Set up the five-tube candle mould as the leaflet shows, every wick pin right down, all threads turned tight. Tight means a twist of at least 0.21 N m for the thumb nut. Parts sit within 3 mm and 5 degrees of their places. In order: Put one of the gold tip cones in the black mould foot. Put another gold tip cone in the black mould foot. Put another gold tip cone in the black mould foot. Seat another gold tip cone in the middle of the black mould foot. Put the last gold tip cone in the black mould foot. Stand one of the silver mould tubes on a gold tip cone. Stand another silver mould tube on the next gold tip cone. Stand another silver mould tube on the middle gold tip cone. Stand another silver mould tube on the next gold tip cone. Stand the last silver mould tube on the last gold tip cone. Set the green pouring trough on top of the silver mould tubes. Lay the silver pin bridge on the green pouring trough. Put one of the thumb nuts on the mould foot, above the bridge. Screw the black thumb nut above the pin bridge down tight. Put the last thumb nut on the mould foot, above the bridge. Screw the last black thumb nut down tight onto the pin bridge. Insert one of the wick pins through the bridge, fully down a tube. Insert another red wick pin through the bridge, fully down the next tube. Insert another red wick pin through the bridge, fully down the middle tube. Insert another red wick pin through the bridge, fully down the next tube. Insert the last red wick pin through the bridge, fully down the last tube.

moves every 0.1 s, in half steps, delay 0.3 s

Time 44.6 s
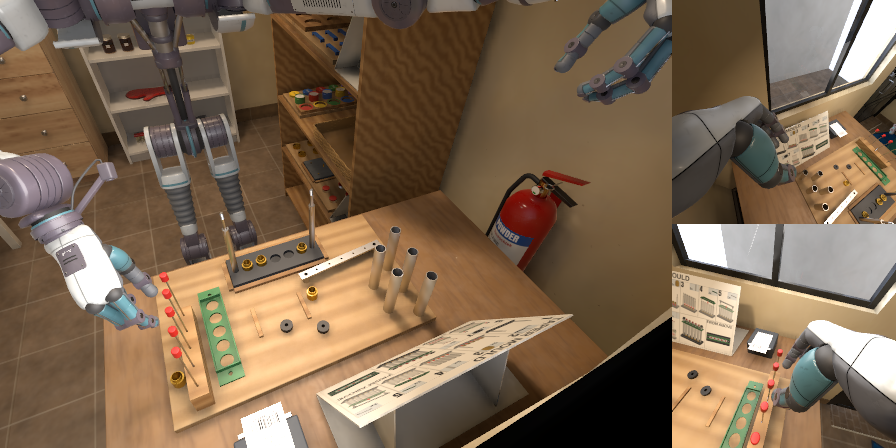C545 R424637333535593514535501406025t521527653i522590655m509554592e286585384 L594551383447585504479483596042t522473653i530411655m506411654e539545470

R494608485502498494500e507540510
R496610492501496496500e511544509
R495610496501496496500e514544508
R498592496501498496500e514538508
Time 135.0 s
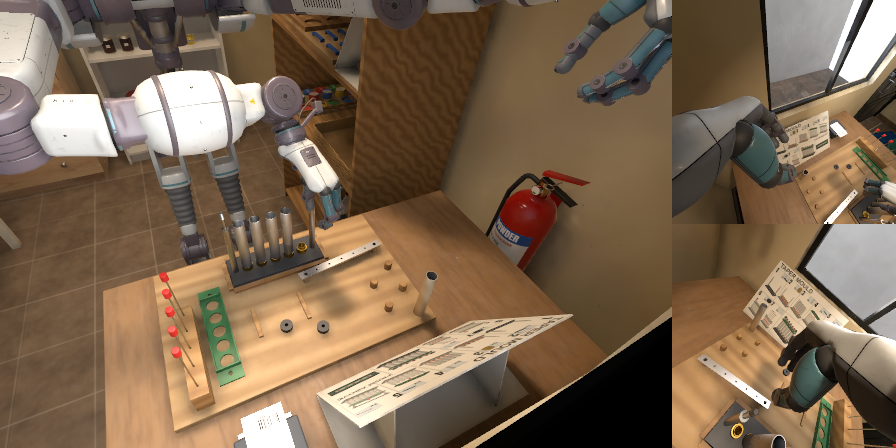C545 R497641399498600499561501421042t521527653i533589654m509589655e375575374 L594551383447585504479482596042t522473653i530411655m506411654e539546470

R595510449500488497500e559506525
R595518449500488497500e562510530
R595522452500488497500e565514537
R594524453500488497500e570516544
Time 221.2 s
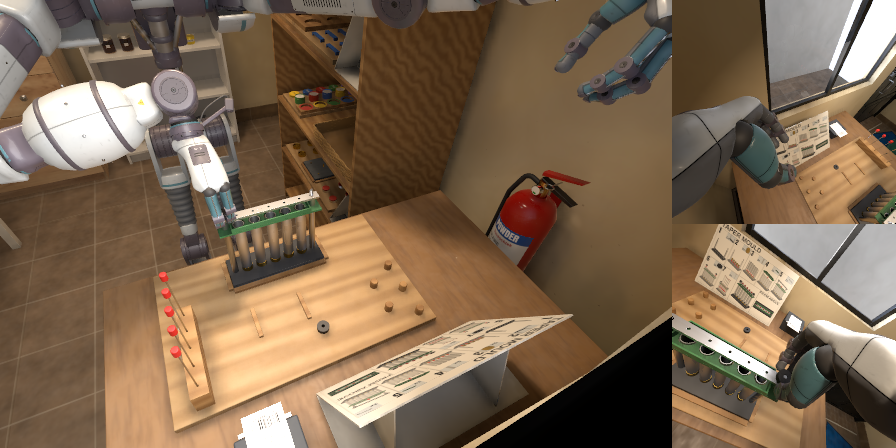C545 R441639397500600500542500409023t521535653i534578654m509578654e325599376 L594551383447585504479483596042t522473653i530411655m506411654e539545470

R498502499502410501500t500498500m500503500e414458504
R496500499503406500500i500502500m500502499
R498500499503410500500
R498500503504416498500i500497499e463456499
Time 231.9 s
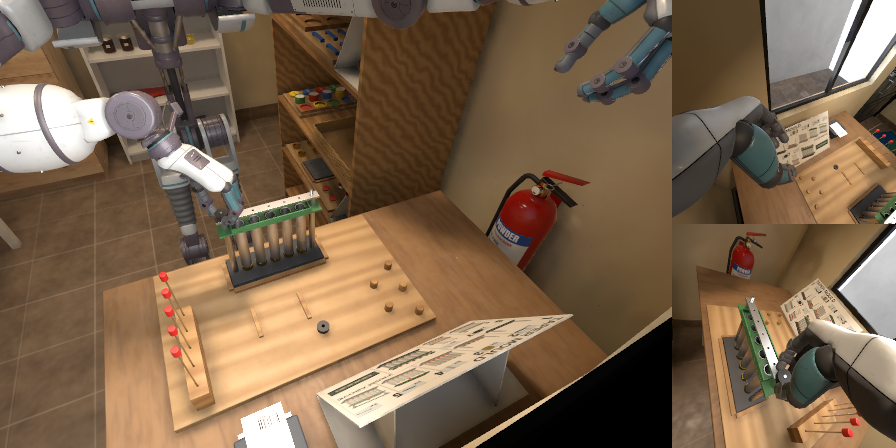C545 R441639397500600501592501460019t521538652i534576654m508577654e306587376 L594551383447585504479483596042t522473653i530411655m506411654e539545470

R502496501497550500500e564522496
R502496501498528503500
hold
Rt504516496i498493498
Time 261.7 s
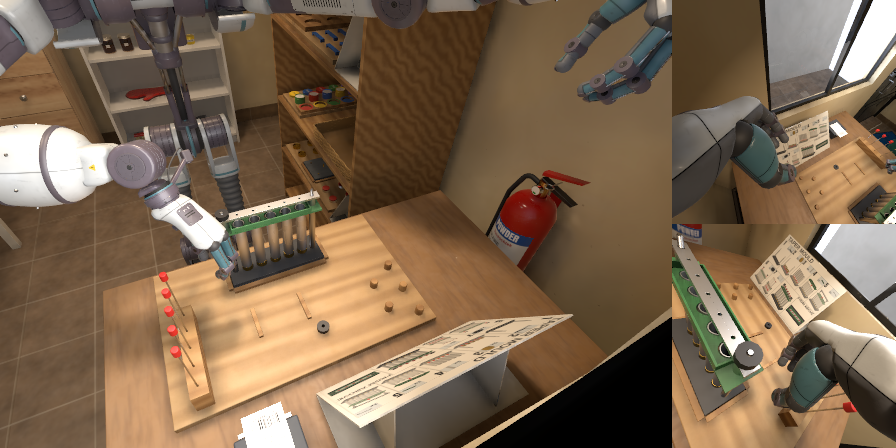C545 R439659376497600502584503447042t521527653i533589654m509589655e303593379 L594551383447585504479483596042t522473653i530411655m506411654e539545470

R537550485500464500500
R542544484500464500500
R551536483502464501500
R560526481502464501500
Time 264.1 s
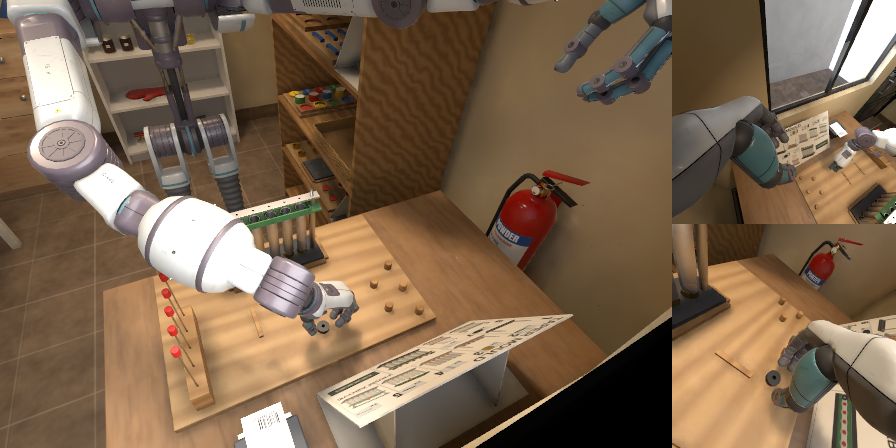C545 R501684355493600496585508552042t521526653i533589654m509589655e387600386 L594551383447585504479483596042t522473653i530411655m506411654e539545470

R498518499t500504500i500496500m500495500
Rt500504500i500496500m500495500
Ri501497500m500495500
Rt500504500i501496500m500495500
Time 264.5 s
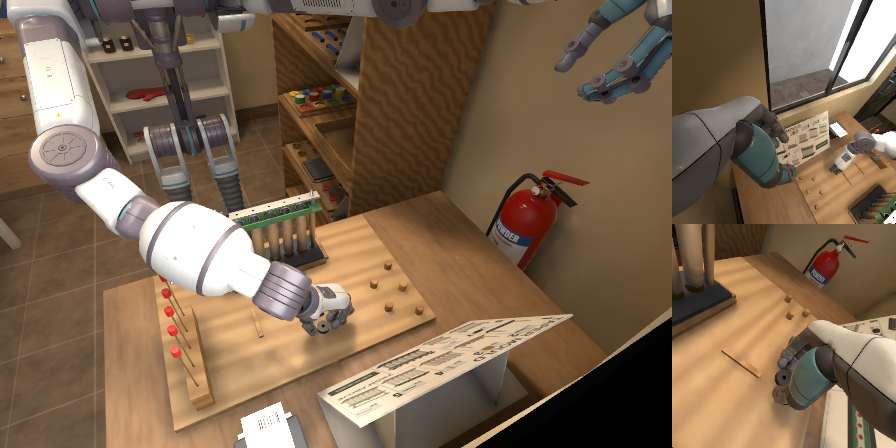C545 R499690357493600496585508552032t521532653i533585654m509585655e386603387 L594551383447585504479483596042t522473653i530411655m506411654e539545470

Rt500504500i501496500m500495500
Rt500499500m500499500
Ri500496501
Ri500496501
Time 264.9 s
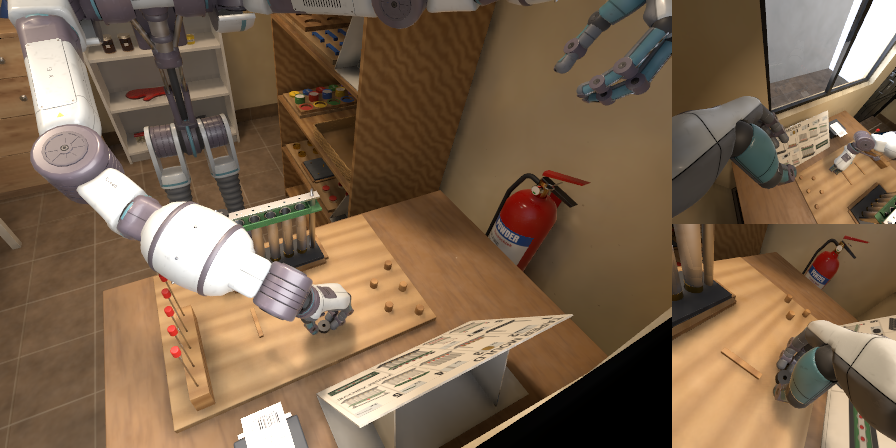C545 R500691358494600496585507552025t521535653i534581654m509579655e386603387 L594551383447585504479483596042t522473653i530411655m506411654e539545470

Ri500495500
R497508498i500493500
Rt500502500i499497499m500499500
R497508498t501509498i499496498m500496498
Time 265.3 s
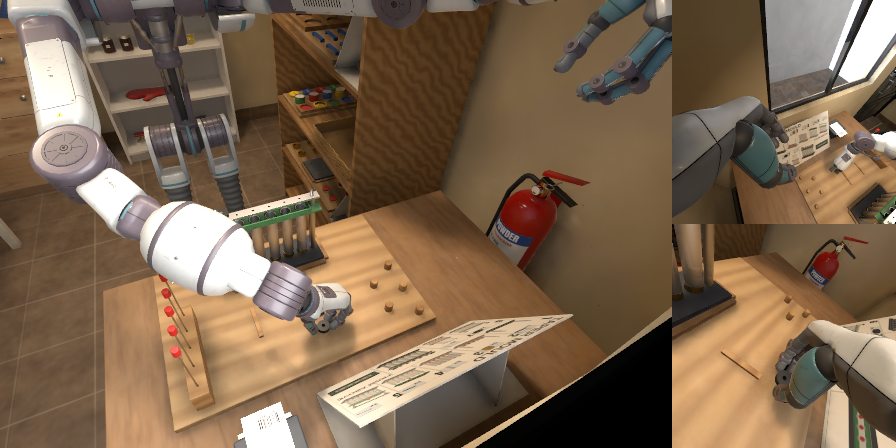C545 R500690358494600496585507552025t521533653i534577655m509579655e386603387 L594551383447585504479483596042t522473653i530411655m506411654e539545470

Rt501516496i498493497m499493497
Rt502519495i498491497m499492497
hold
Ri499491497
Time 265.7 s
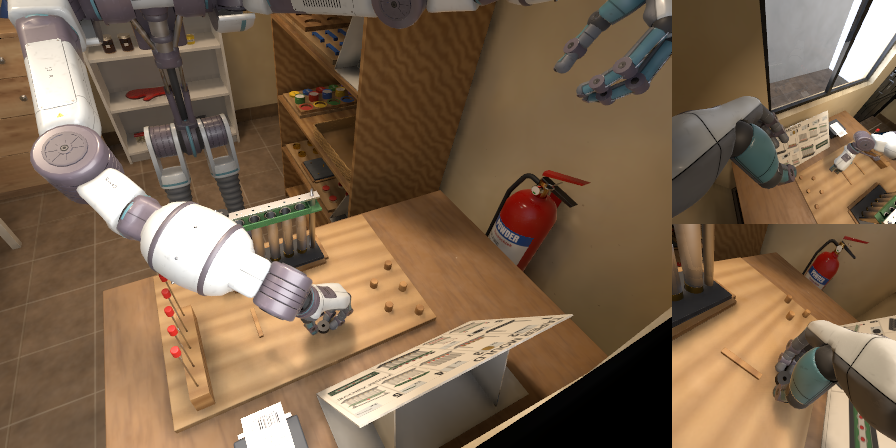C545 R500691358494600496585507552022t521534653i534575655m509578654e386603387 L594551383447585504479483596042t522473653i530411655m506411654e539545470

Rt501516496
hold
hold
hold
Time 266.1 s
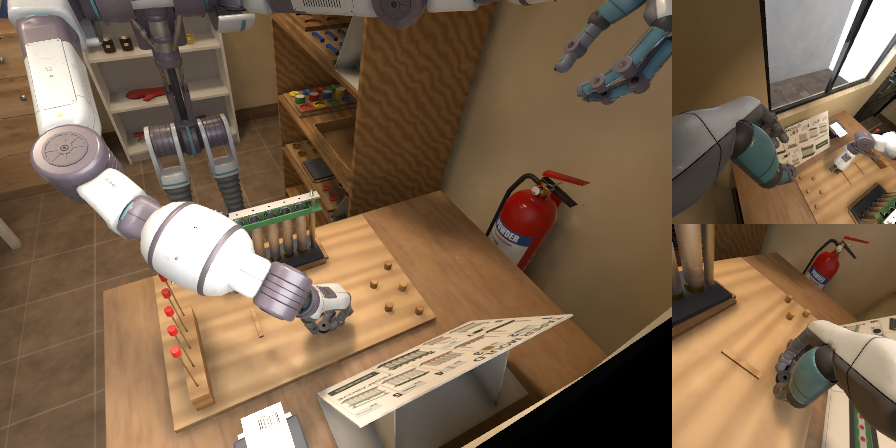C545 R500691358493600496585508552019t522536653i534575654m508578654e386603387 L594551383447585504479483596042t522473653i530411655m506411654e539545470

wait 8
R497492500
R496476505
R497452518500502500500
R494436531500506500500
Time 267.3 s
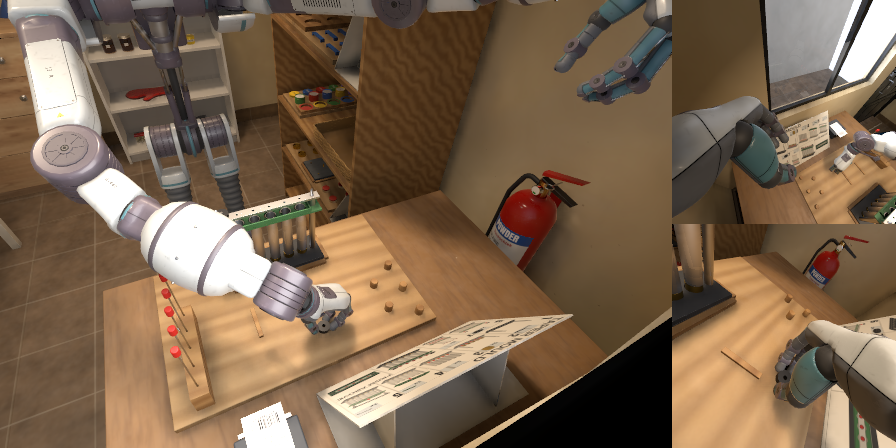C545 R500691358493600496585508552019t522536653i534574654m508578654e386603387 L594551383447585504479483596042t522473653i530411655m506411654e539545470

R492422544500508500500e451460465
R488416551502508501500e451452465
R490412553503506500500e456450469
R490414556503506500500
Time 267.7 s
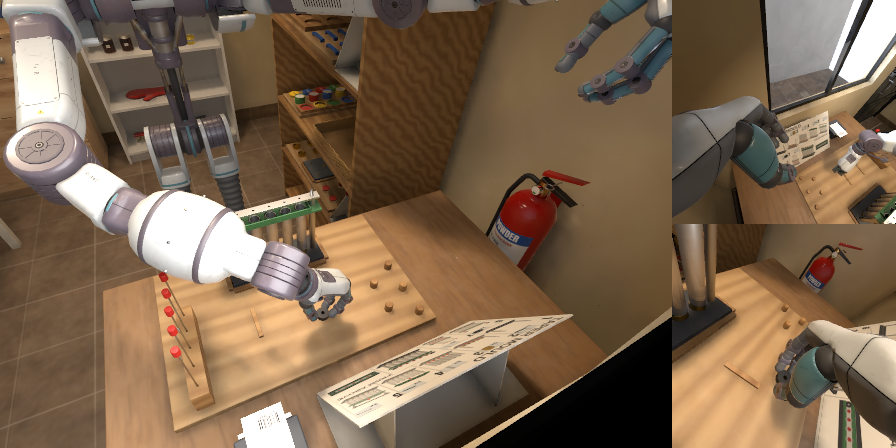C545 R498680362493600495586508550019t522536653i534574654m508578654e380599383 L594551383447585504479483596042t522473653i530411655m506411654e539545470

R492412557
R492412557
R492414557502496501500e485454486
R493416562502492501500t500516496i498492498m500492497e491454488
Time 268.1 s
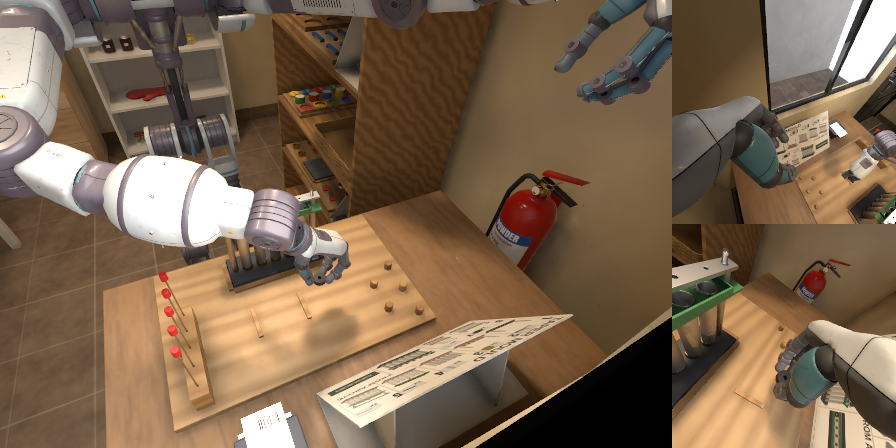C545 R496661374493600496589508545019t522537653i534574654m508578654e370589376 L594551383447585504479483596042t522473653i530411655m506411654e539545470

R493420568502488501500e496458492
R493430575502484501500e502466494
R490444586502478501500e507476498
R488458591502474501500e510484500
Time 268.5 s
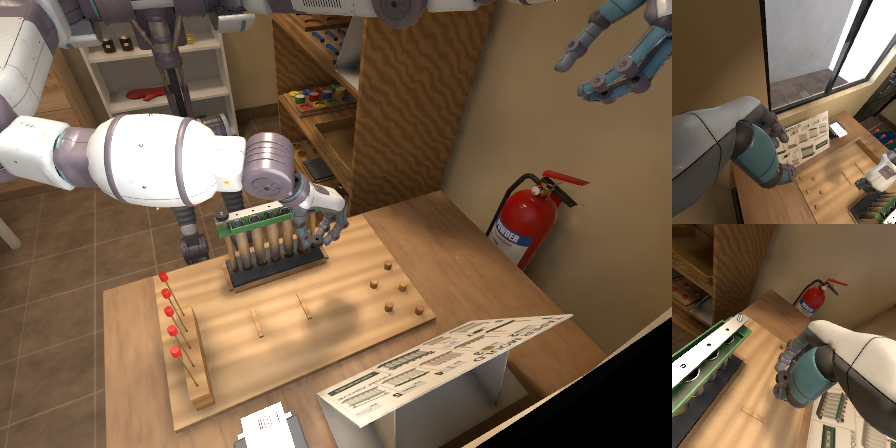C545 R494643387493600495587508549019t521537653i534574655m508578654e366579372 L594551383447585504479483596042t522473653i530411655m506411654e539545470

R485472595502472501500e513492503
R486484590503474502500e518498503
R491496571503480502500e516504505
R495502546502486501500e512506504
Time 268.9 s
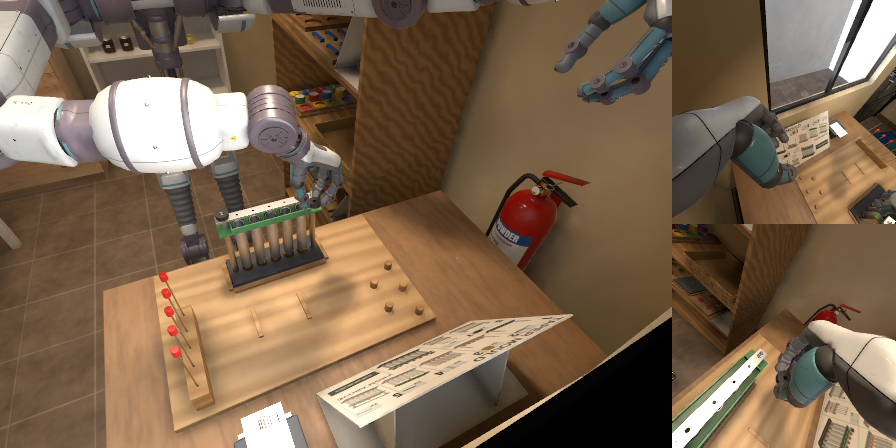C545 R492632405494600494578509562019t521536653i534574655m508578654e367573372 L594551383447585504479483596042t522473653i530411655m506411654e539545470

R499502522e506504502
R498502506503496500500e502504501
hold
hold
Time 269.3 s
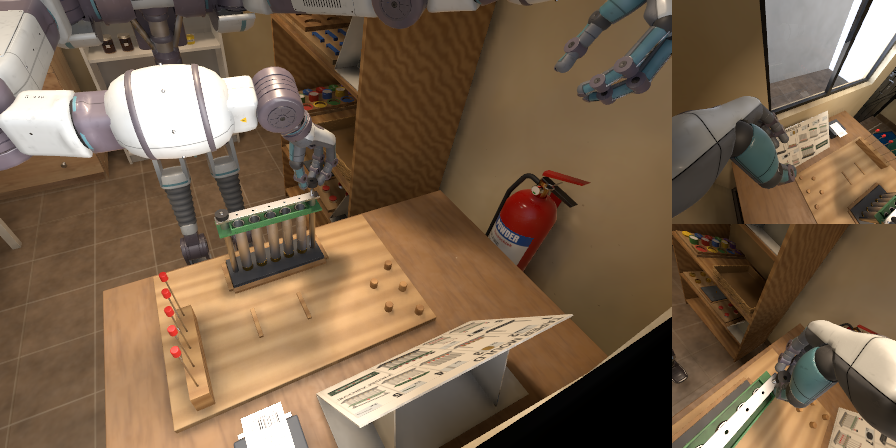C545 R490631418494600494569509572019t521536653i534574655m508578654e370573372 L594551383447585504479483596042t522473653i530411655m506411654e539545470

R502510501
R502520501
R502522501
R500518500
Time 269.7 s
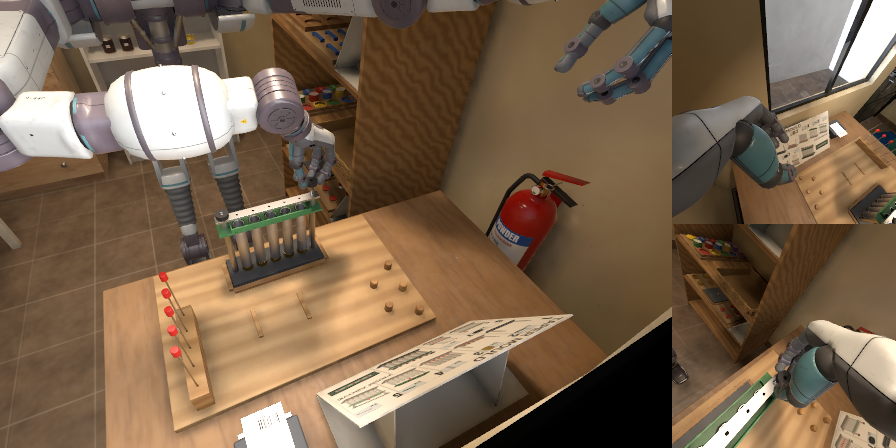C545 R490631418494600495568508573019t521536653i534574655m508578654e370574372 L594551383447585504479483596042t522473653i530411655m506411654e539545470

R500518500
R498516499
R500510500
hold
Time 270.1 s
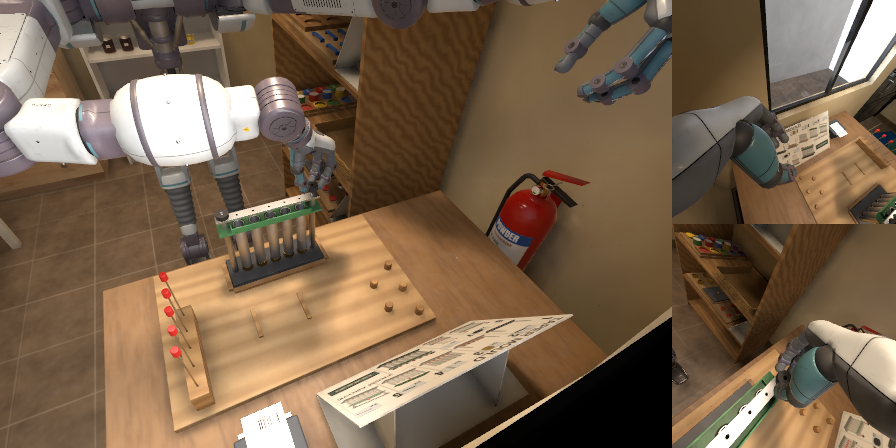C545 R490635419494600495568508573019t521537653i534574655m508578654e370576373 L594551383447585504479483596042t522473653i530411655m506411654e539545470

hold
hold
Rt500508498i499496499m500496498
Rt500499500i500499500m500499500
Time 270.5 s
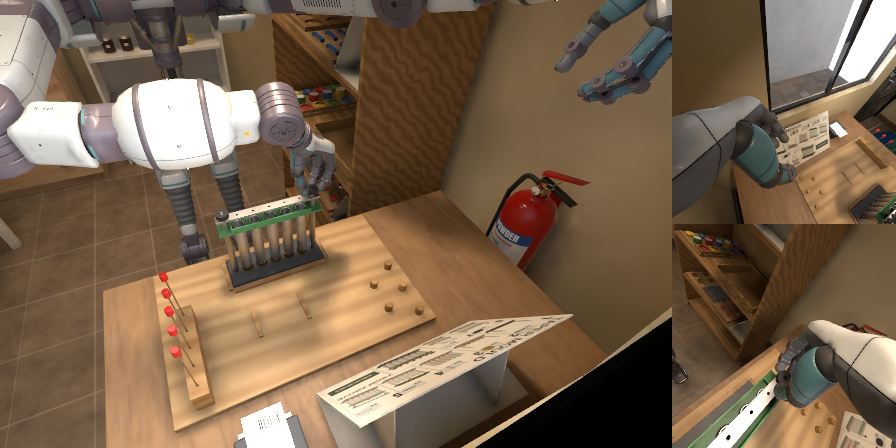C545 R490637419494600495568508573019t521537653i534574655m508578654e370577373 L594551383447585504479483596042t522473653i530411655m506411654e539545470

Ri500501500m500501500
hold
Rt500500499i500501500m500501500
Rt500499500i500501500m500501500
Rt500495500i500505500m500505500
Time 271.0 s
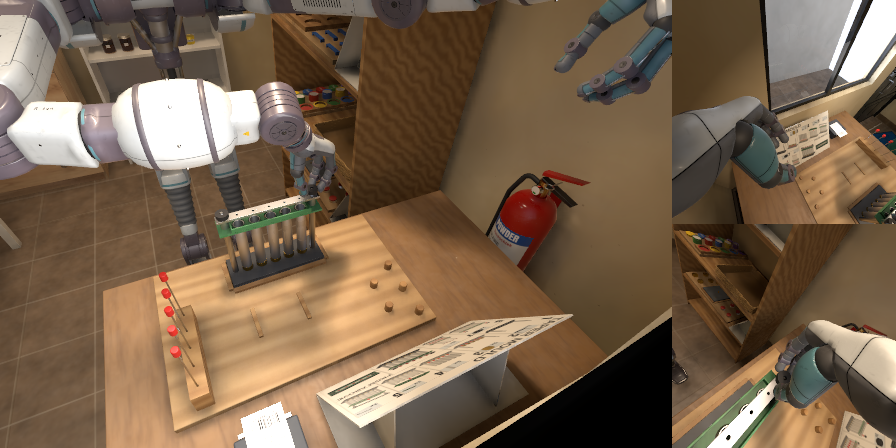C545 R490637419494600495568508573022t521535653i534575655m508579655e370577373 L594551383447585504479483596042t522473653i530411655m506411654e539545470

Rt500493500i500512499m500508499
Rt500495500i499512499m500506500
Rt500499500i499506500m500502500
Ri499500500
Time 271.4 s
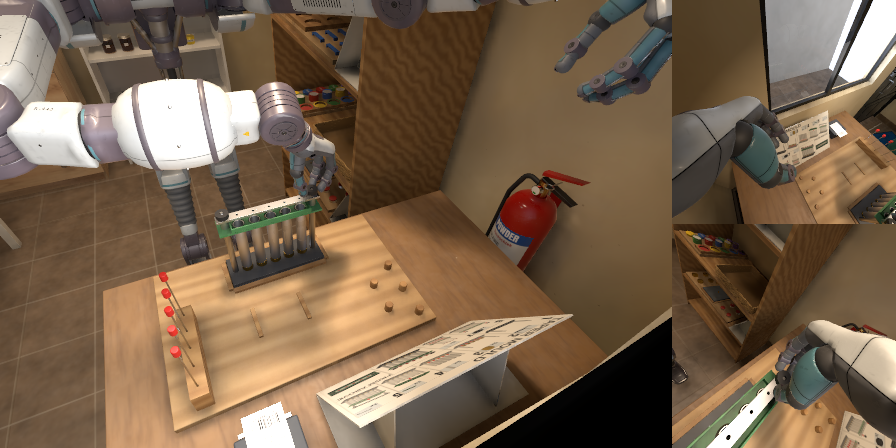C545 R490637419494600495568508573026t521533653i534578655m508581655e370577373 L594551383447585504479483596042t522473653i530411655m506411654e539545470

Ri500498500
R498502499501500498500
R498502499504500495500
R498504499506500492500
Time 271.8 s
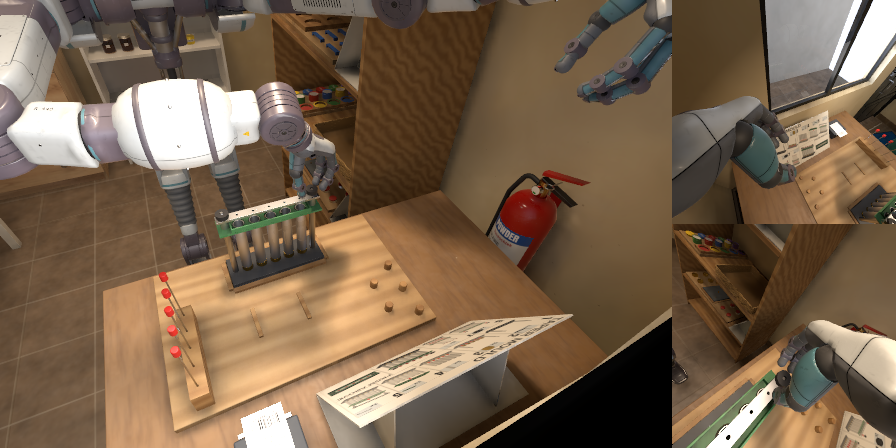C545 R490637419494600495568508573037t521529653i533587654m508586654e370577373 L594551383447585504479483596042t522473653i530411655m506411654e539545470

R498504499507500490500
R500502500506498495500
R500500500504494498500
R502500501501490498500
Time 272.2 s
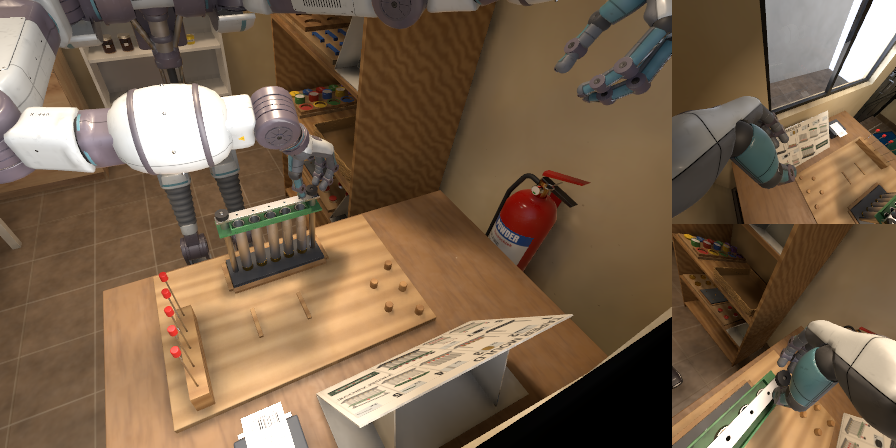C545 R490638419498600498568503573036t521529653i534586654m508586654e368580373 L594551383447585504479483596042t522473653i530411655m506411654e539545470

R500502500500488500500
R500500500499488502500
R500500500500488500500
R500500500500492500500
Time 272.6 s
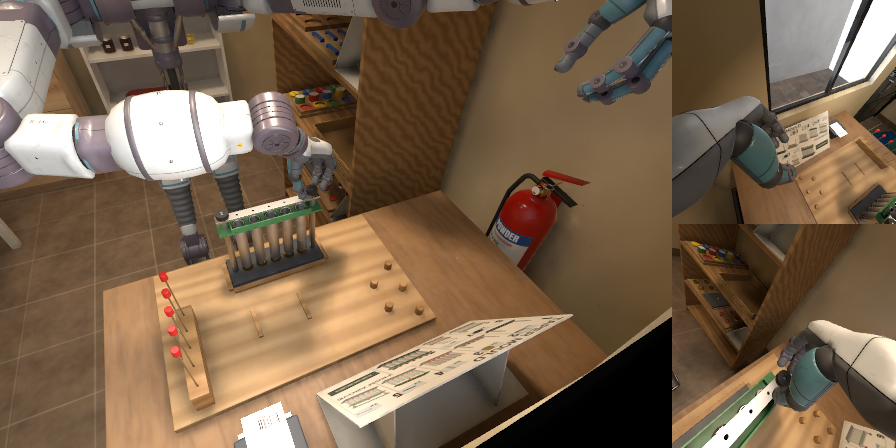C545 R490638419500600500565500576036t521529653i534586654m508586654e367583373 L594551383447585504479483596042t522473653i530411655m506411654e539545470

R500502500500496500500
hold
hold
Rt500503500i500497500m501497500
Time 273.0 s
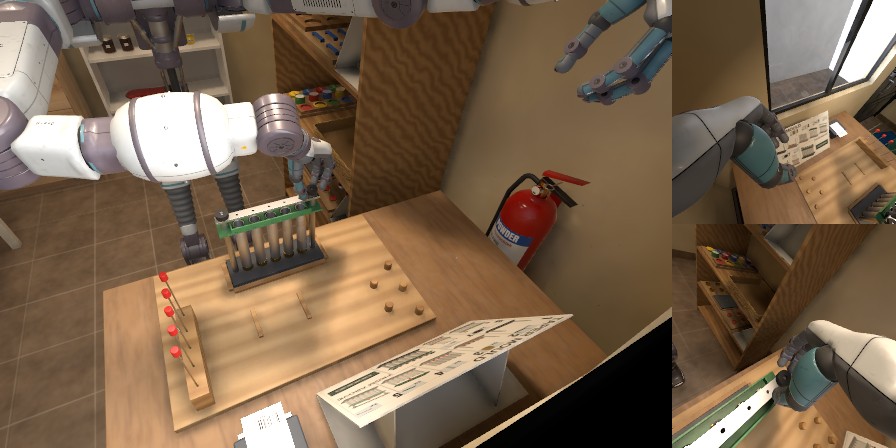C545 R490638419500600500559500581036t521529653i534586654m508586654e369583374 L594551383447585504479483596042t522473653i530411655m506411654e539545470

Rt500506500i500494500m501493500
Rt500509500i500491500m500495500
Rt500504500i500496500m500495500
Rt500498500i500496500m500496500
Rt501502499i499500500m500498499
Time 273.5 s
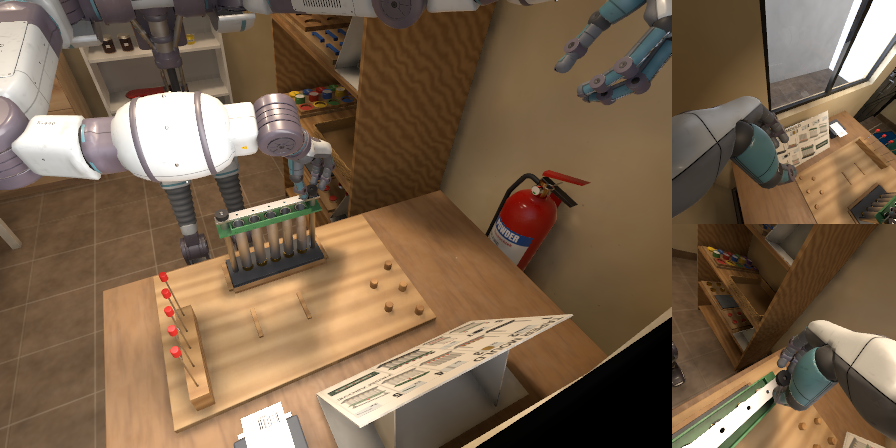C545 R490638419500600500559500581031t521532653i534584654m509583654e369583374 L594551383447585504479483596042t522473653i530411655m506411654e539545470

Rt501509498i499497499m500497498
Rt501508498i500498499
R500498500500508500500m500497499e495490496
R500498500500524500500t500508499i500498500m499496499e483486492
R502498501500542500500t501509498i499497499m499495498
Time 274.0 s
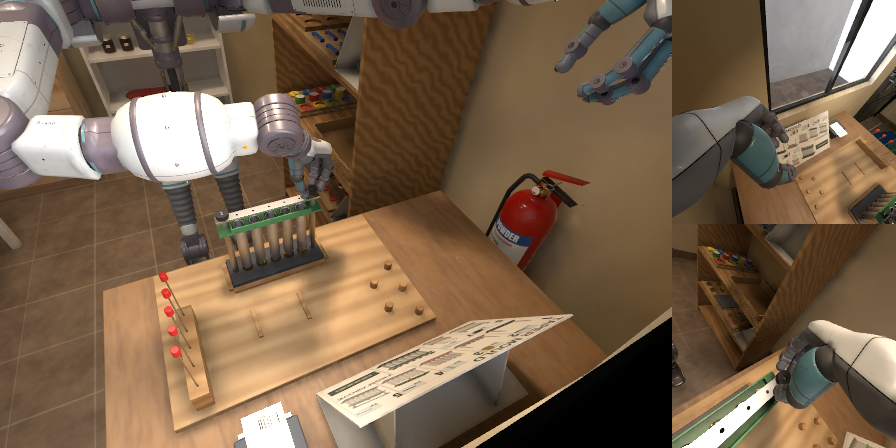C545 R490638419500600500559500581023t521535653i533578654m509579654e369583374 L594551383447585504479483596042t522473653i530411655m506411654e539545470

R500498503500558500500t501511498i499496499m499494498
R499498502500568497500t501513496i499495498
R500498500500570497500t501514496i499494498m500494498e468490493
R500498500500568497500t502516495i499493498m500493497
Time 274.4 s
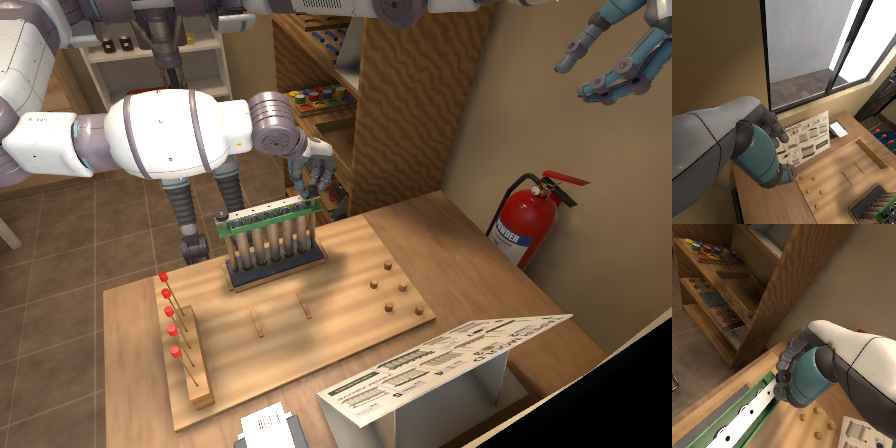C545 R490638419499600500571500570021t521536653i533577654m509578654e366581373 L594551383447585504479483596042t522473653i530411655m506411654e539545470

R502498501500570497500t501515496
R502498501498574499500i499492498m500492497
R502498501498576499500
R502498501498582499500
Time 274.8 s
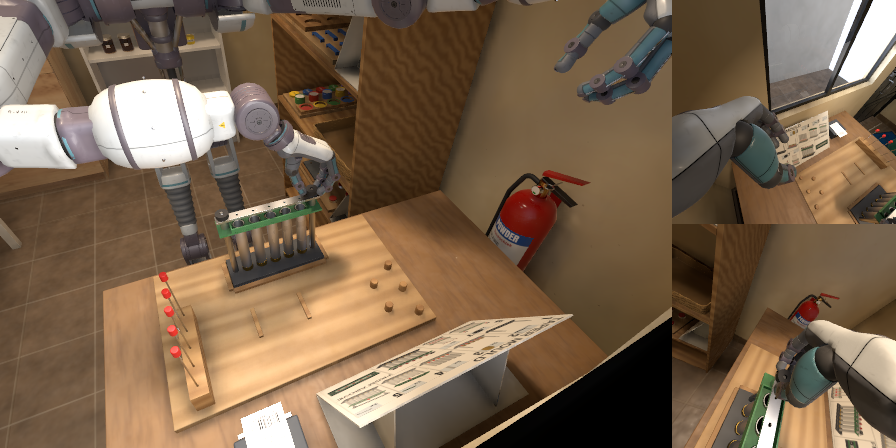C545 R490638419499600500596501527019t521538653i533577654m509578654e360578371 L594551383447585504479483596042t522473653i530411655m506411654e539545470

R502498501498588499500e552532517
R502496501498592499500
R502496501497592500500e581528529
R502496501497576500500
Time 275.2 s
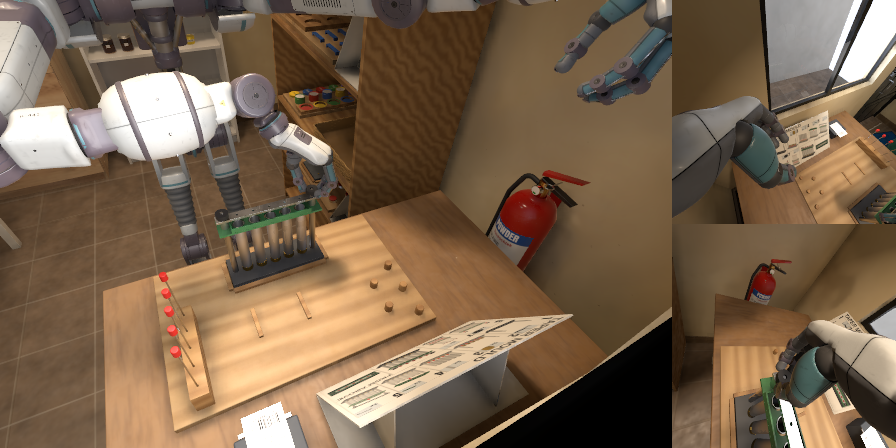C545 R490638419500600501596501472019t521538653i534577654m509578654e362584373 L594551383447585504479483596042t522473653i530411655m506411654e539545470

R500496500496554502500t501513496i499494498m500493498
R499498502498528503500t501506498i500498499m500497499
R499498502498506503500t501500500i500501500m500500499
R500498500499488502500m500500499e495486494
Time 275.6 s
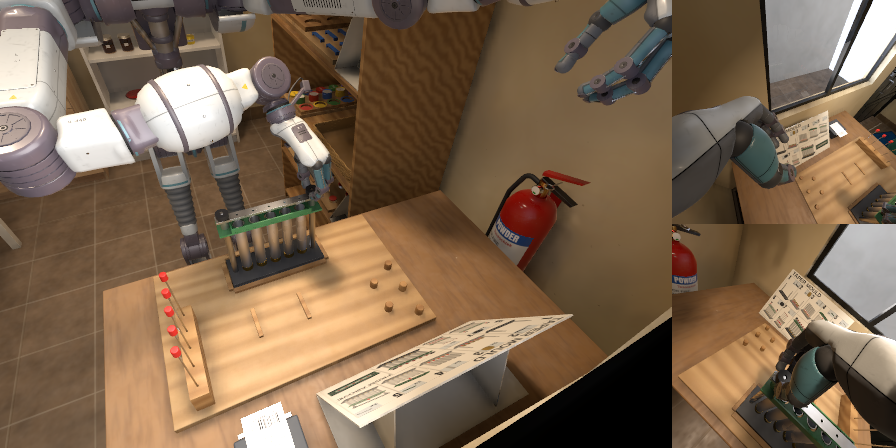C545 R490638419501600501561500421019t521537653i534576654m509578654e376590378 L594551383447585504479483596042t522473653i530411655m506411654e539545470

R500498500499472502500t500499500i500501500m500501500
R498500499499442502500t500499500i500501500m500501500
R497502500500410500500t500498500i500503500m500503500e420470469
R497502498500400500500t500496500i500504500m500504500
